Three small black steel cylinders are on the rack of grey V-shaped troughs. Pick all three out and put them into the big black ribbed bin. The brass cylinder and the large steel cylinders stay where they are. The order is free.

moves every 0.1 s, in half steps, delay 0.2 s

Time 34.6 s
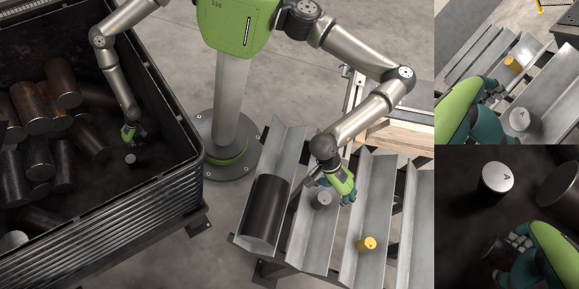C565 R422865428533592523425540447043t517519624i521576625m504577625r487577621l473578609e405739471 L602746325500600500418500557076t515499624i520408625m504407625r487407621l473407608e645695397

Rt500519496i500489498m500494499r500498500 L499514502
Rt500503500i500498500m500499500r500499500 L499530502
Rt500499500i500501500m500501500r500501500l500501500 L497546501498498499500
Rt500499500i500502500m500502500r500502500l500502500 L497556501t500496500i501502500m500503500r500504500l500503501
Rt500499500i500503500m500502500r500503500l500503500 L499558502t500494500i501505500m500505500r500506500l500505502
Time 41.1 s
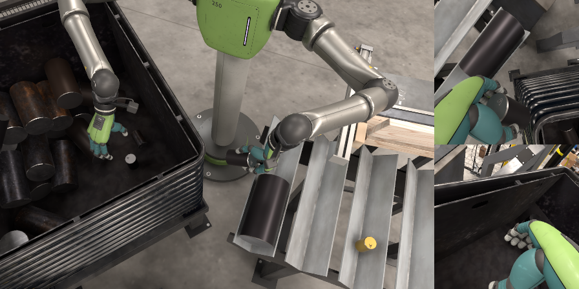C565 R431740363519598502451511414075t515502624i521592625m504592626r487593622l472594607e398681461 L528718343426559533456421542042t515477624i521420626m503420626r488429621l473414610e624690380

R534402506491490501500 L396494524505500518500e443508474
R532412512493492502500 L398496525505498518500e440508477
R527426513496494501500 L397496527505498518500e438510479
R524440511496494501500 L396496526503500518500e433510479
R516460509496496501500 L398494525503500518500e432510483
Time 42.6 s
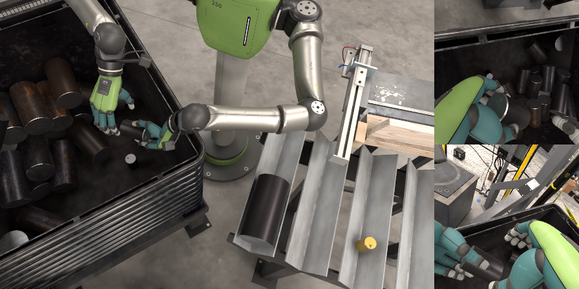C565 R444702365516599494461501408075t515502624i521592625m504592626r487593622l472594607e402666463 L452717362409520537492405531042t514477624i522420626m504420626r488429621l473413610e575698369

L497496501499500502500e498500499
Le502500501
L502496501t504476493i498523495
hold
hold
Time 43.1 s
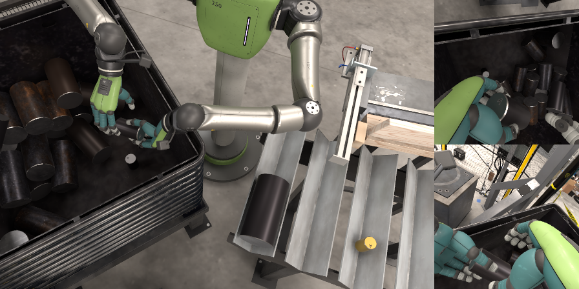C565 R444702365516599494461501408075t515502624i521592625m504592626r487593622l472594607e402666463 L449717362409518537494405531042t514477624i522420626m504420626r488429621l473413610e573699369

L502494501
L501494503
hold
hold
hold
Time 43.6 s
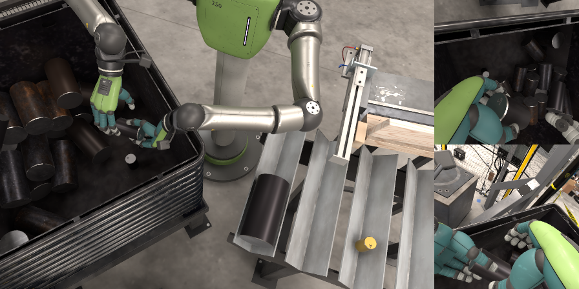C565 R444702365516599494461501408075t515502624i521592625m504592626r487593622l472594607e402666463 L449717363409518537494405531042t515477624i521419626m504420626r488429621l473413610e573699369

R503512503
R505526506499498502500
R506540506
R507548504501498503500t500503500i500497500m500497500r500497500l500499500
R508548500t500505500i500495500m500495500r500495500l500497501e497512495
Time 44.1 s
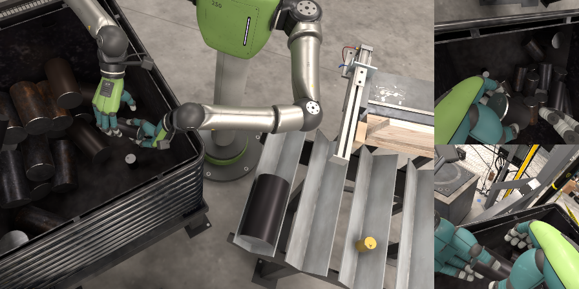C565 R445708365515599494462500407075t515502624i521592625m504592626r487593622l472594607e401668463 L449717363409518537494405531042t515477624i521419626m504420626r488429621l473413610e573699369

R509546499t500505500i500495500r500495500l500495502e499510496
R506536500t500504500i500498500m500499500
R504524501t500510500i500495500m500498500r500498500
R502512501t500501500i500499500m500499500r500499500
Rl500501500
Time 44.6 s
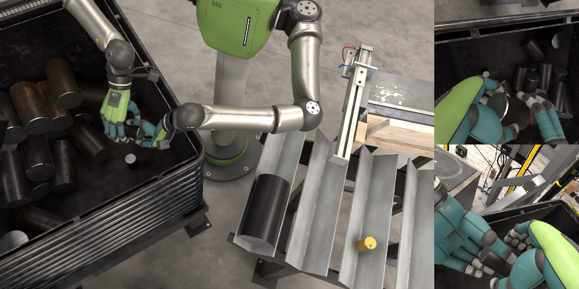C565 R447718365515599495463501407063t515509624i521586625m504588626r487587622l472589609e400671461 L449717363409518537494405531042t515477624i521419626m504420626r488429621l473413610e573699369

Ri500502500
Rt500503500i500497500m500497500r500497500l500499500
Rt500505500i500495500m500495500r500495500l500497500
Rm500495500r500495500l500498500
Rt500504500i500495500m500495500r500495500l500501499
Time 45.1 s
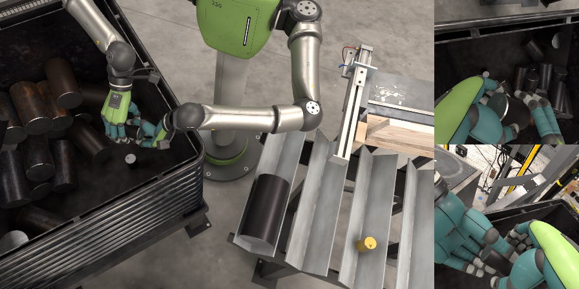C565 R447719365515599495463501407060t515510624i521584625m504585626r487585622l473587610e400672461 L449717363409518537494405531042t515477624i521419626m504420626r488429621l473413610e573699369

Rt500504500i500495500m500495500r500495500l499503498
Rt500504500i500495500m500495500r500495500l499503498
Rt500504500i500499500m500494500r500495500l499508498
Rt500499500i500501500m500499500r500499500
Rt500511499i500494499m500497499r500499500
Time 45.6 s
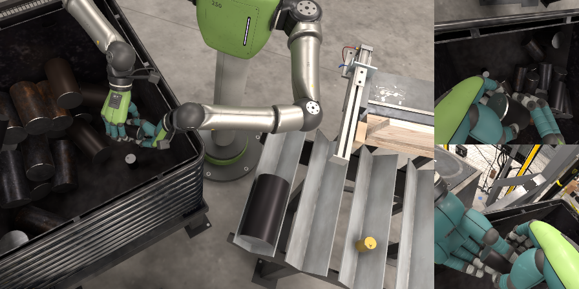C565 R447719365514599495463501407047t515516624i521578626m504577626r487578622l473584611e400672461 L449717363409518537494405531042t515477624i521420626m504420626r488429621l473413610e573699369

Rt501523495i500487498m500494498r500497500l500502500
Rt502531492i500483497m500491498r500496499l500499500
Rm500491498r500495499
Rt502530491i499481496m501489497l500498501
hold
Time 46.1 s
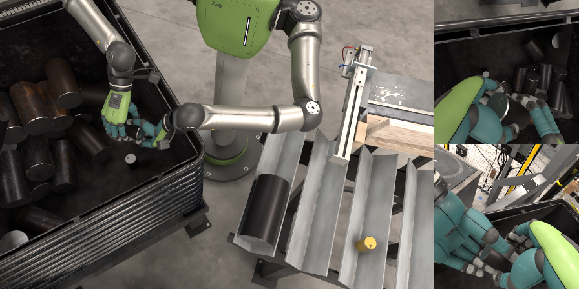C565 R447719365515599495463501407043t516519624i521577625m504577625r487577621l472589609e400672461 L449717363409518537494405531042t515477624i521420626m504420626r488429621l473413610e573699369

hold
Rl500501500 L500498500t502488498i499512499m501508499l500499500
Lt500501500i500501500m500501500l500499500
L502498501i500499500m500499500r500499500
Lt500502500i500499500m500499500r500498500l500499500
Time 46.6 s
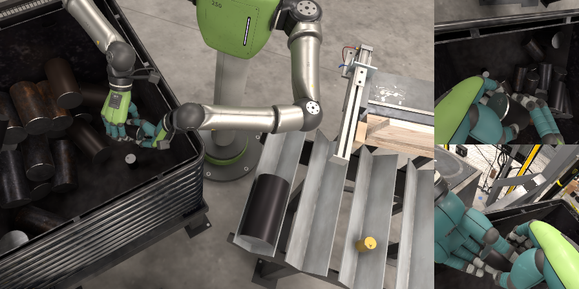C565 R447719365514599495463501407043t516519624i520577625m504577625r487577621l472588610e400672461 L449717363409518537494405531044t514478624i521418626m504419626r488429621l473412610e573699369

Lt500503500i500499500m501500500r500497500l500498499
Lt500503500m501500500r500497500l500497499
Lt500512500i500495499m501495499r500491500l500492497
Li500495500r501489500
Li500495500r500490500l500496498
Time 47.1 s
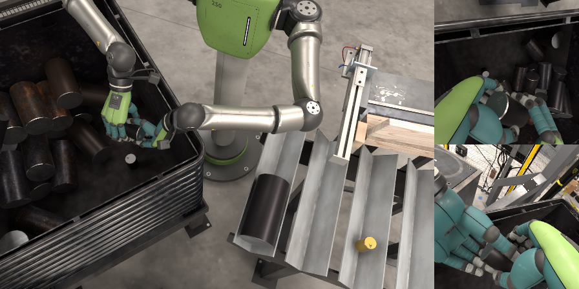C565 R447720365515599495463501407043t516519624i520577625m504577625r487577621l472588610e400672461 L449716363409518537494405531055t514483624i521413626m504413626r487423621l472408608e573699369

Li500499500r500495500l499500500
R495490503t501530491r501495499 L507502498t501507501i500496500m500495500r500493500l500496498
R488492505 L521498494t501508501m500494500r500493500
R476496509 L537494488i500498500m500497500l500498499
R467498511 L552490480i500502500m500501500
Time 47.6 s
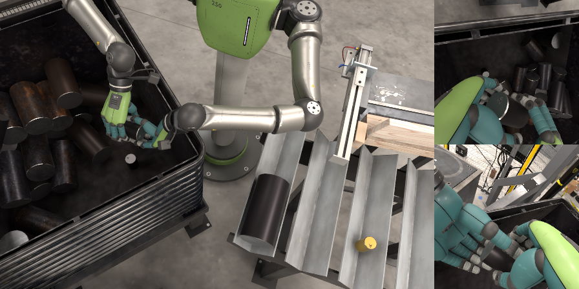C565 R445720366515599495463501407043t516519624i520577625m504577625r487577621l472588610e400672462 L451716362409518537494405531075t515496625i521406626m504406625r488409622l472401605e575699369

R459498504501506503500 L560488477497502495500l500502501
R454500492504514508500 L564486476493506489500m500502500l500503502e544480501
R448506486507520511500 L561484477488512484500l500504502e533468502
R444516485509526511500 L556486480484516478500
R442532492509528511500e510496482 L552484480481516473500
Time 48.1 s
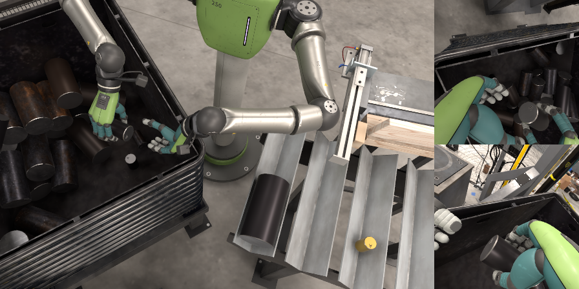C565 R435722366511599496456501410043t516519624i520576625m504577625r488577621l472588610e398674465 L465714357411524539490407534076t515499625i521407626m504407625r488407621l472403606e585697368

R444550506509526511500e504504489 L551484482479516473500
R448566520508522507500e495518503 L551484484479518473500
R456580533506514502500e484530518 L551486484479518473500
R464586541504508499500e479536529 L549486484479516473500
R475586549503506497500t500530491e479538533 L550486486479516473500
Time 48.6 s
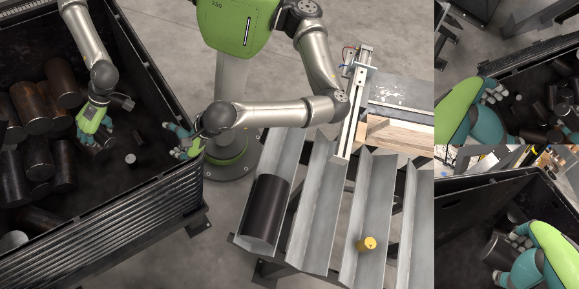C565 R420737367504600503437505422043t516519624i520577625m504577625r488577621l472588610e399676462 L480710352427551545476419553076t515499625i521408626m504408625r488407621l472406607e588687369

R482588553504504495500e481536534 L551484484479518473500
R486586552504504495500e484534531 L551486484481516473500
R485588554505506497500e485536529 L551486484480516475500
R487586555505506497500e487536527 L550488486479518475500
R487586555503506497500e489534528 L550486486479518473500
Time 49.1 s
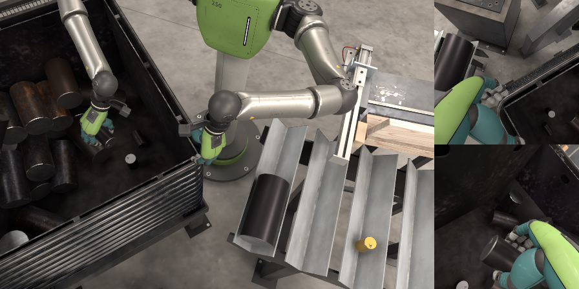C565 R414765382508599507433510426043t516519624i520577625m504577625r488577621l472588610e393688472 L496707347452577542467440573076t515499625i521408626m504408625r488407621l472406607e590677371

R487588555503506497500e492534527 L548486486479516473500
R487590555504506495500e492536525 L548486488481516473500
R487588555504506495500e495534522 L545490489482516476500
R487586555503506497500 L541490490484514478500
R487586555505506497500 L534492492487510481500
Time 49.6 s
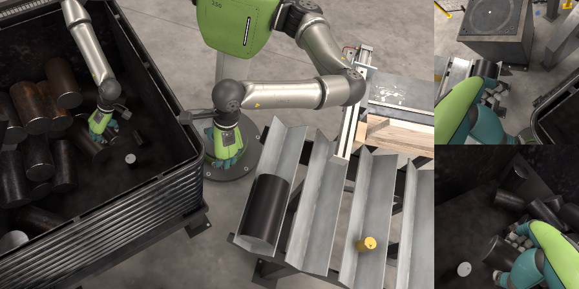C565 R411789396512599510430515430043t516519624i520577625m504577625r488577621l472588610e391697477 L509705343476591533467460586076t515499625i521408626m504408625r488407621l472406607e592671373

R487586555505506497500 L525494493490508486500
R488586553503506497500e500532513 L518496495492506491500
R487586555503506497500e503532511 L511498497495504494500
R487584557503506497500e503534511
R487584561503506497500e504536514
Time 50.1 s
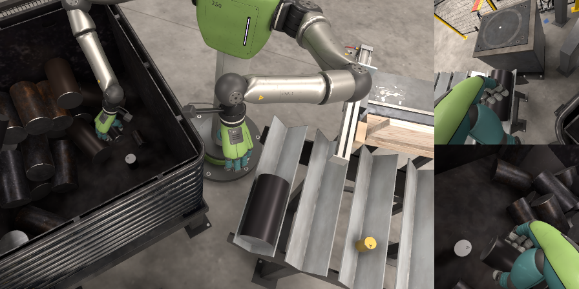C565 R407817412516598513427521435043t516519624i520577625m504577625r488577621l472588610e391709481 L517703341492597524470474592076t515499625i521408626m504408625r488407621l472406607e595668374

R487582561503506497500e505536512
R487582563504506495500
R486580565504506495500
R488574565503506497500
R489568564503504499500
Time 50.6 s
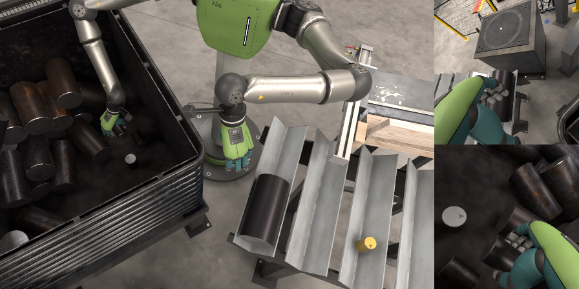C565 R404841429522596515424527440043t516519624i520577625m504577625r488577621l472588610e393721484 L517703341492597524470474592076t515499625i521408626m504408625r488407621l472406607e594668374

R489562557503504499500e510532507
R490554547503504499500
R494546532503504499500
R496540520503504499500
R498532508
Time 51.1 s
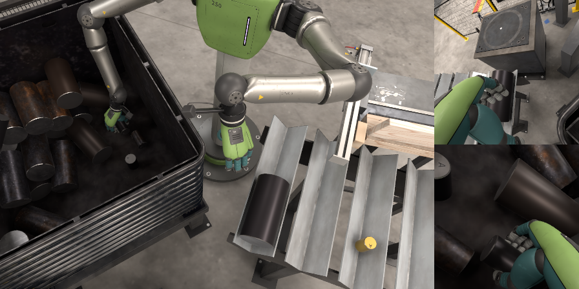C565 R402859444525595517423530444043t516519624i520577625m504577625r488577621l472588610e397731486 L517703341492597524470474592076t515499625i521408626m504408625r488407621l472406607e594668374

R499522502502502501500
R499512502t499530491i501482496
R500502500500500500500
L500500500
hold
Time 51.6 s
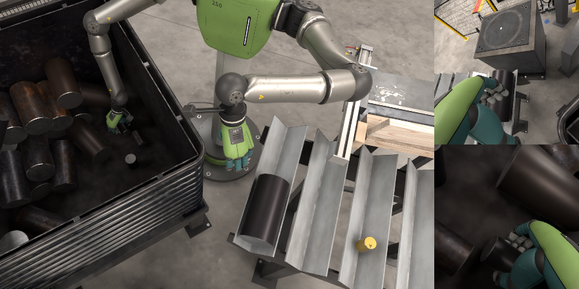C565 R401865445525595517422531445043t515518624i522575625m504576625r488576621l472588610e399736485 L517703341492597524470474592076t515499625i521408626m504408625r488407621l472406607e594668374

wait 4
L499502497
hold
L500500500
hold
Rt500524494i499488498m500493499r500497500
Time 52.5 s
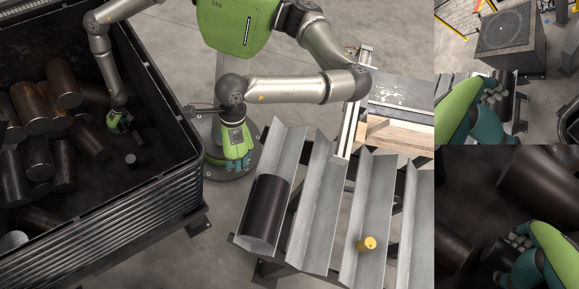C565 R401865445525595517422531445043t515518624i522575625m504576625r488576621l472588610e399736485 L517704341492597524470474592076t515499625i521408626m504408625r488407621l472406607e594668374

Rt500508499i500496500m500498500r500499500l500501500
Rt500499500i500501500m500501500r500501500
Rt500499500m500501500r500501500l500501500
Rt500498500i500502500m500502500r500502500l500502499
Rt500498500i500502500m500502500r500502500l500502499
Rt500493500i500505500m500505500r500506500l500506498
Rt500494500i500508500m500505500
Rt500497500i500508500r500503500
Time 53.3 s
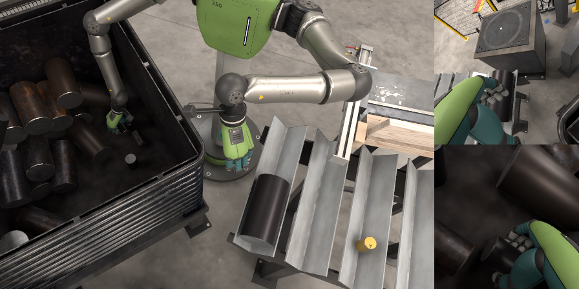C565 R402865445525595517422531445049t515515624i522578625m504579626r488579621l473588610e399736485 L517703341492597524470474592076t515499625i521408626m504408625r488407621l472406607e594668374

Ri499508500l500502499
R498500499i499508500l500499500
R497488501l500498501
R497472501l500497501
R499452497i500498500l500496501e481460509
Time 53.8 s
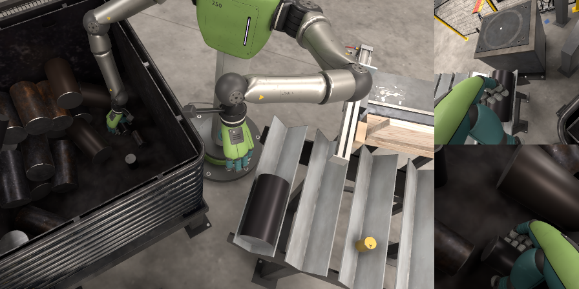C565 R402865445525595517422531445059t515510624i521586625m504583625r488583621l473593607e399735485 L517703341492597524470474592076t515499625i521408626m504408625r488407621l472406607e594668374

R500438492i500494500l500496501e476450509
R504428474499494502500l500496501
R508424452497488503500t500496500i500501500m500504500r500504500l500501500
R511418436495486503500t500491500i500508500m500509500r500509500l501504499
R512418435495486503500r500509500l500504499e488464505
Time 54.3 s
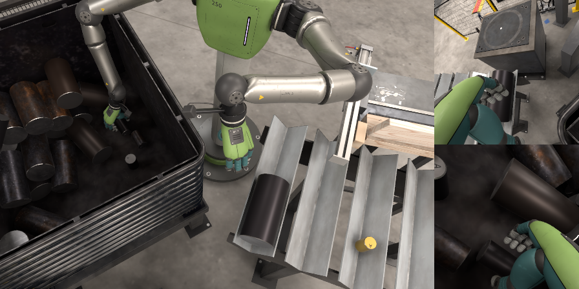C565 R402849441524596517424529443058t515510624i521584625m504583625r488584621l472588609e393723488 L517703341492597524470474592076t515499625i521408626m504408625r488407621l472406607e594668374

R512418435495486503500l500504499
R512418435495486503500
R511416436495486503500
R511414438495486503500
R511412438494484505500e495460488
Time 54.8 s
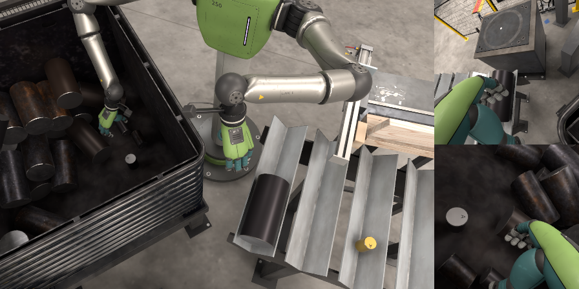C565 R405827423519597515431524432075t515502624i521592625m504592625r487593621l473593608e391713488 L517703341492597524470474592076t515499625i521408626m504408625r488407621l472406607e594668374

R512414441494484505500e496460486
R512412441495486503500e498462487
R511412443495486503500e497464489
R511410445495486503500e500464487
R511408445495486503500
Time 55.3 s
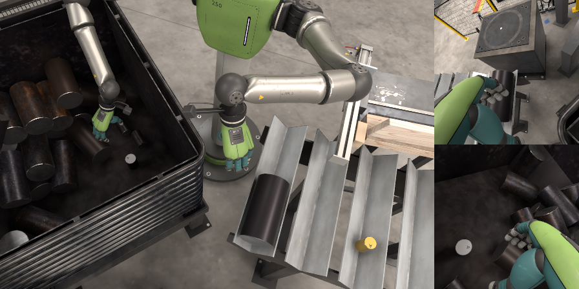C565 R408803406513598512440517422075t515502624i521592625m504592625r487593621l473593608e390703485 L517703341492597524470474592076t515499625i521408626m504408625r488407621l472406607e594668374

R510408447494486505500
R512410447494486505500
R512408447495484503500e503462482
R510408447495484503500e506460479
R510406447494486505500e506464479
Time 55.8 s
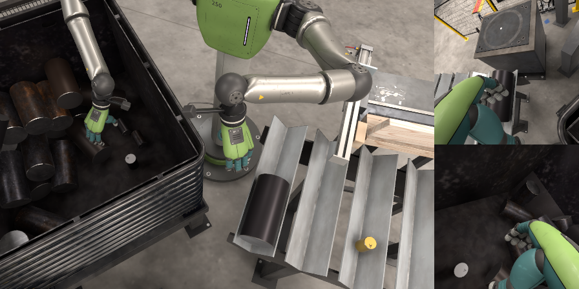C565 R410781393508599508450511414075t515502624i521592625m504592625r487593621l473593608e390696483 L517703341492597524470474592076t515499625i521408626m504408625r488407621l472406607e594668374

R512408449494486505500e507466477
R512410447495486503500
R510408447495486503500
R511412451494486505500
R510420455494488505500
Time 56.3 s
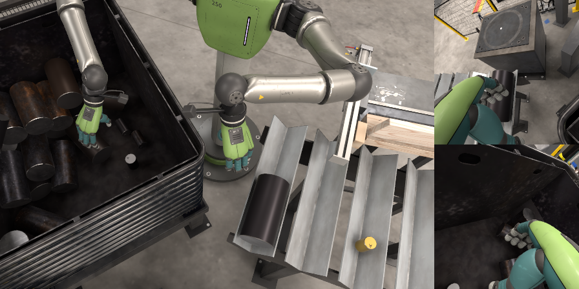C565 R413753377504600504463505407075t515502624i521592625m504592625r487593621l473593608e392684475 L517703341492597524470474592076t515499625i521408626m504408625r488407621l472406607e594668374

R508432461495490503500e513472477
R506448468497492501500e512474483
R505460478497494501500
R505474485497496501500
R500488492
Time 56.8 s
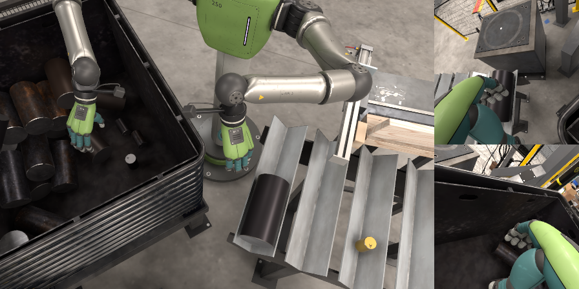C565 R415735366501600500473501404075t515502624i521592625m504592625r487593621l473593608e395678470 L517703341492597524470474592076t515499625i521408626m504408625r488407621l472406607e594668374

R499496497500498500500
hold
hold
hold
hold
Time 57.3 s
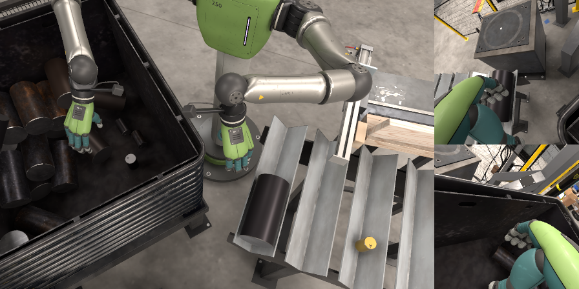C565 R415732365500600500475500403075t515502624i521592625m504592625r487593621l473593608e395677469 L517703341492597524470474592076t515499625i521408626m504408625r488407621l472406607e594668374

R500502500
hold
hold
hold
hold
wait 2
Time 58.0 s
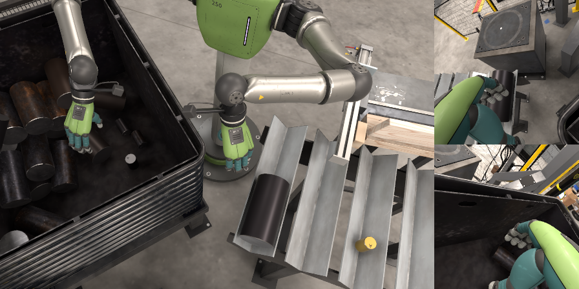C565 R415732365500600500475500403075t515502624i521592625m504592625r487593621l473593608e395677469 L517703341492597524470474592076t515499625i521408626m504408625r488407621l472406607e594668374

hold
hold
hold
hold
hold
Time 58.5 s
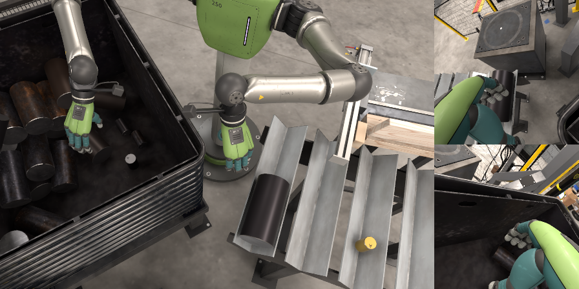C565 R415732365500600500475500403075t515502624i521592625m504592625r487593621l473593608e395677469 L517703341492597524470474592076t515499625i521408626m504408625r488407621l472406607e594668374

done
